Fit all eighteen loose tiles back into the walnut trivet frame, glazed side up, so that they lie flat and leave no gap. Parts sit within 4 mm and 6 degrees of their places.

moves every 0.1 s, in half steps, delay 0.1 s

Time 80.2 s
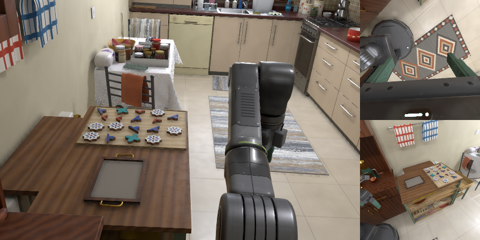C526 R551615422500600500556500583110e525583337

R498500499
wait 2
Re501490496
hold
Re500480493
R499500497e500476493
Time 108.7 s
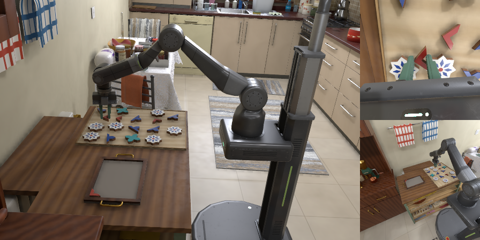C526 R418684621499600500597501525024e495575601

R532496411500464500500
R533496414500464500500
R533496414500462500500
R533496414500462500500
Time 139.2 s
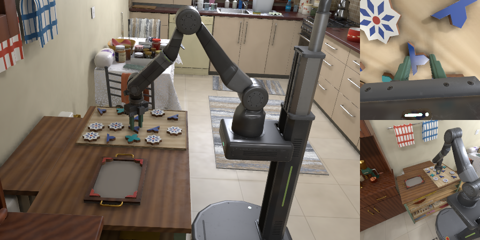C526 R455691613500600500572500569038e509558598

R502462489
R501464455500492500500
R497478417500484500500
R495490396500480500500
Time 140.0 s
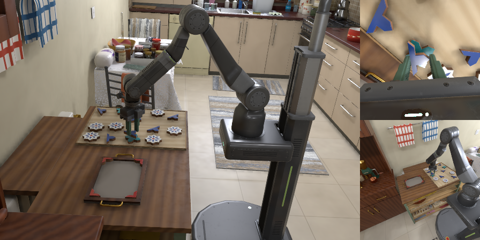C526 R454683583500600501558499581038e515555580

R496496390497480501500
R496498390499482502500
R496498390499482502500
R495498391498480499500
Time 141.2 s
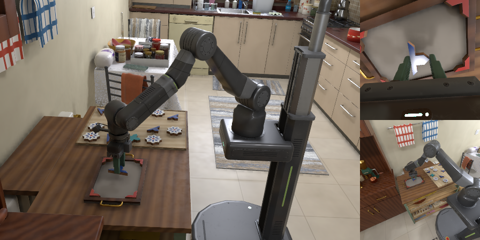C526 R450684511500600500519500598038e518572543

R496504401498482499500
R499504422497480501500
R499504447499482502500
R500502474499490502500
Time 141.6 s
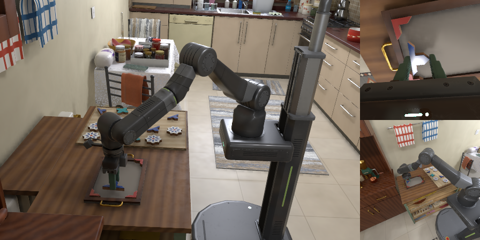C526 R449685491500600500505500600038e518582534

hold
hold
hold
hold
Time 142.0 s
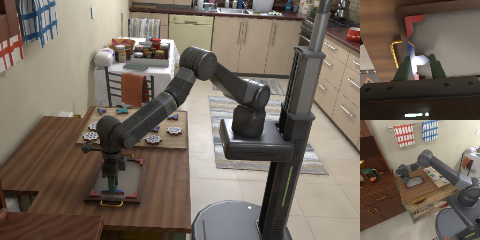C526 R449685489500600500502500600038e518582534

hold
hold
R502496504
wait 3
R502508501
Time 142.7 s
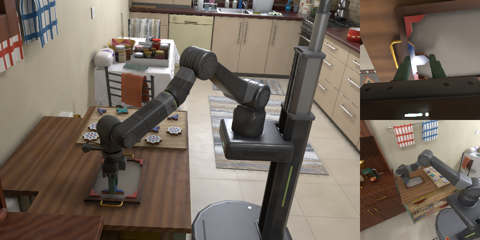C526 R449685490500600500502500600038e518582534

R502516501
R502518501
R502514501
R502510501
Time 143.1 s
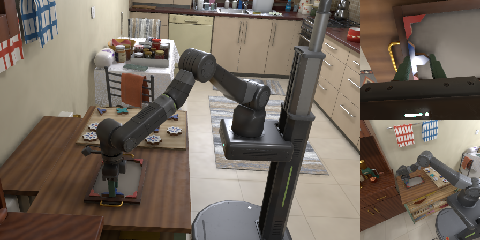C526 R449689490500600500502500600038e517584533

R501506498
hold
hold
R502498501
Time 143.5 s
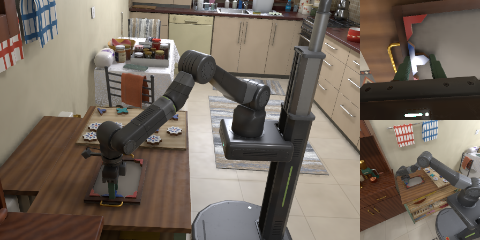C526 R449690489500600500502500600038e517585533

R502500501500498500510
R502500501500498500507
hold
hold
hold
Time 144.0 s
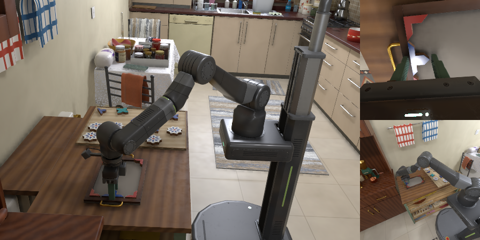C526 R449691489500600500501500600045e517585533

hold
R502478504
R505458511500498500500
R514460545500492500503
R520474583500486500500
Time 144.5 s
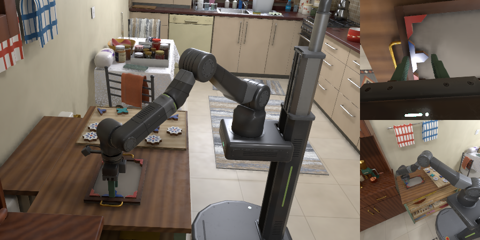C526 R449685491500600500500500600045e519579536

R524482605500484500500
R529488608500484500500
R529492608500484500500
R528494610501482498500
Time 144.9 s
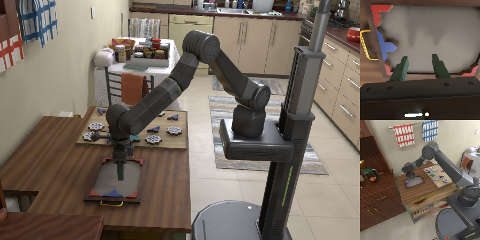C526 R455683513500600499488500599048e521566548

R528494610501482498500
R528494610500482500500
R528496610500484500500
R527498611502484501500
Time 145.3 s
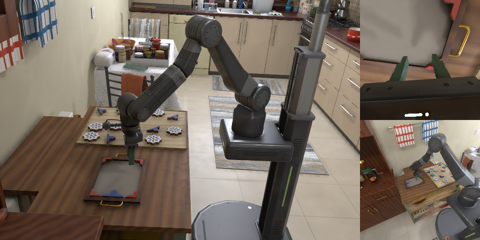C526 R460682536500600499475501597048e523557560

R527498611502484501500
R530498611500482500500
R528498610501482498500
R528500610503484499500
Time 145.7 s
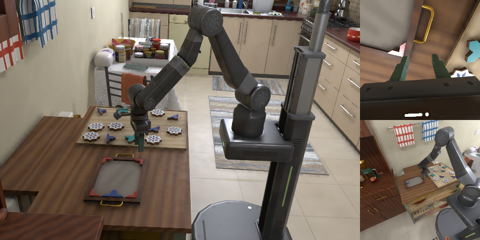C526 R466682560500600499462501593048e524550571

R528502610502484501500
R528502610500482500500
R528502610500482500500
R528504607502484501500
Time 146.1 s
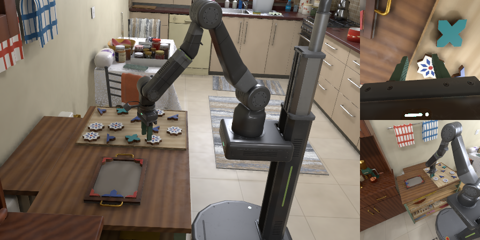C526 R472682583500600499451501587048e525547584

R529506605503484499500
R527510601503482499500
R523514582500482500500
R516514559500484500500
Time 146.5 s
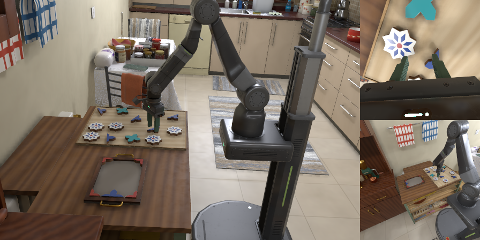C526 R477684605500600500440500580048e523546595

R509510530
hold
hold
hold
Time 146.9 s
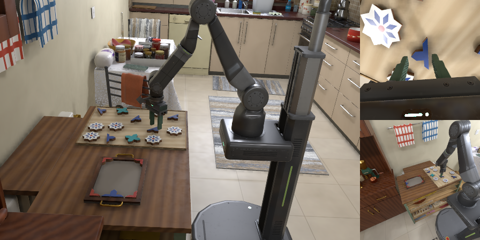C526 R479686611500600500435500576048e522547597

hold
hold
hold
R501498498
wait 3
R503508499500498500500
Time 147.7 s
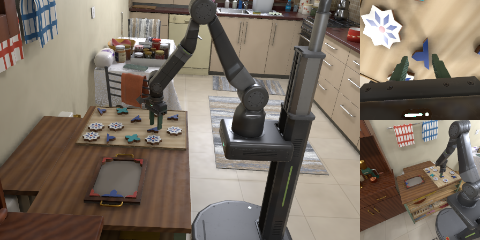C526 R479686611500600500436500577048e522547597

R503516499
R503518499
R503514499
R503510499
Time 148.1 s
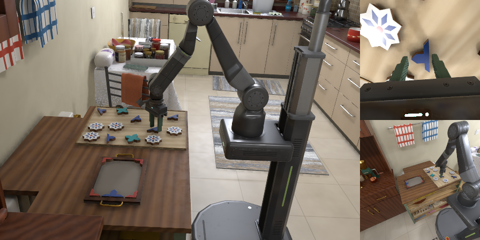C526 R479690611500600500435500576048e520549596

R503506499
hold
R500500500
R500498500502500501482
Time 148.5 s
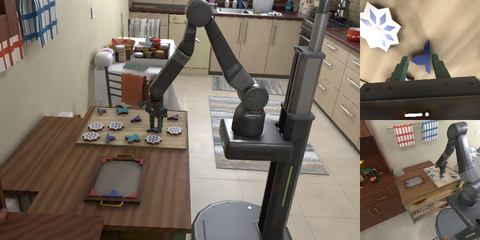C526 R479691611500600500435500576048e519550596

hold
hold
hold
hold
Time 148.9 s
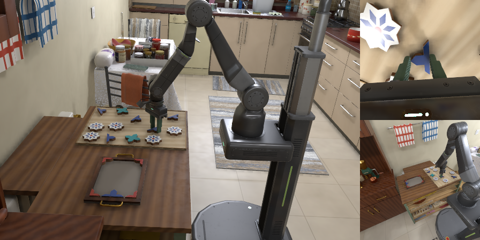C526 R479691611500600501435500576038e519550596

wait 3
R503480499
R499462494500498500500
R484464463500488500500
R465480429500480500500
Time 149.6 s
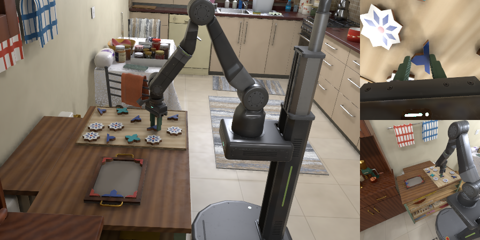C526 R478686609500600500434500575038e523547595

R454490410500476500500
R453492404498474499500
R453494404497474501500
R453496404499476502500
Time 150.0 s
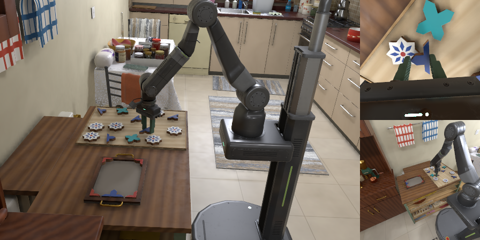C526 R468684590500600501421500561038e521550584

R453498404499476502500
R451498403500476500500
R451498403500474500500
R453498404499474502500
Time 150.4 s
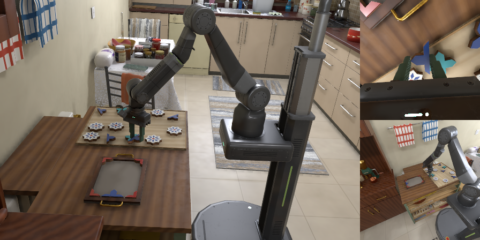C526 R457683569500600501411500546038e517555573

R452498406499476502500
R452500406500476500500
R452502406498474499500
R454502407497474501500
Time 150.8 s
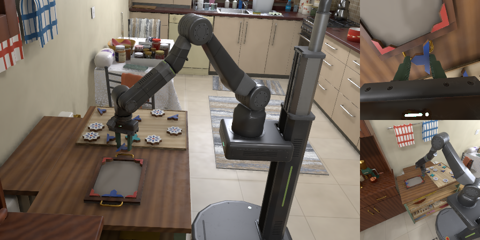C526 R447684548500600501404500528038e513564562

R455502408499476502500
R458502415499476502500
R466504435499476502500
R476506456499476502500
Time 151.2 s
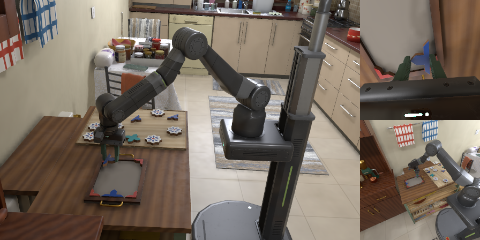C526 R437684529500600501400500510038e509574553

R490504479
R499500494500496500500
R502496501
hold
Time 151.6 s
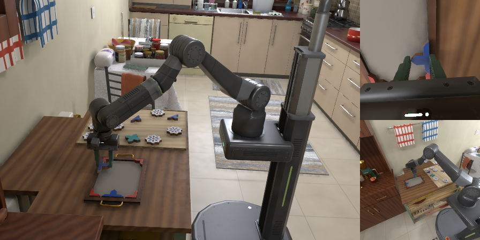C526 R435685524500600501400500501038e508577551

R502500501
R502506501
R503514502
R503516502
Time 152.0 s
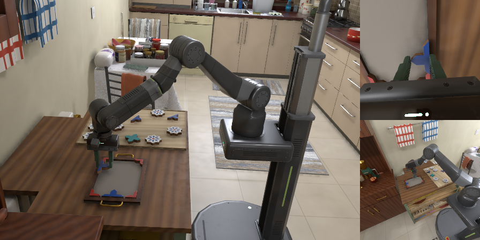C526 R435687524500600501400500501038e508578551

R502516501
R499510502
R499506502
R499502502
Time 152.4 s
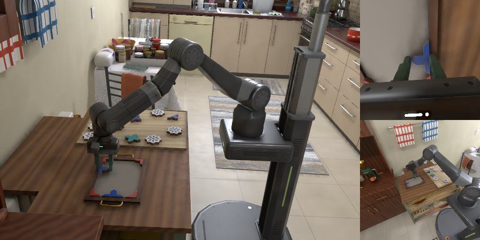C526 R434690524500600501400500501038e507579550

R499500502
hold
R501500503499500502510
R501500503499500502507
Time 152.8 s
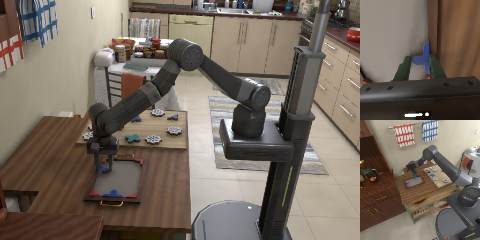C526 R434690524500600500400500501038e507580550

hold
hold
hold
hold
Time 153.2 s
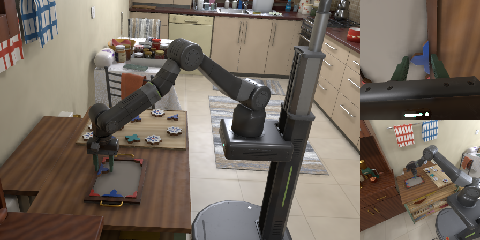C526 R434691524499600500400499501045e507580550

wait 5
R502498504
hold
hold
hold
R502476501
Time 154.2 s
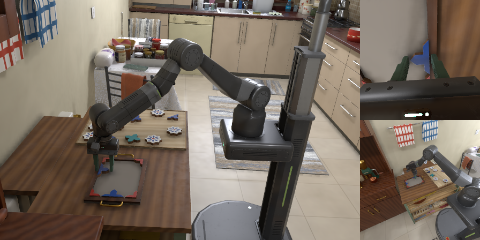C526 R434691525499600500400499501045e507580550

R501458510500498500503
R500458543500496500500
R496470582500494500500
R494480604498494499500
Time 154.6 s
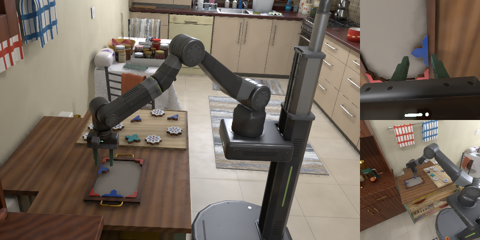C526 R434684530499600500400499499048e508573556

R493488608500494500500
R494494611500494500500
R494496611500492500500
R494498611500492500500
